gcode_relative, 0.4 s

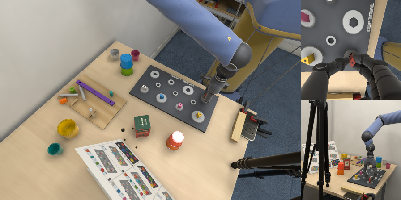R 414 -311 58, -8 6 -100, -95 30 9, 7, tips 0 -15 176, 15 14 177, -15 15 177. Base. Camera 930 -578 783, -49 -4 -87, -20 98 7

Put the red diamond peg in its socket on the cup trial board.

G91 G1 X0.2 Y0.3 Z-9.9 A0.0 B0.0 C0.0 S0.0
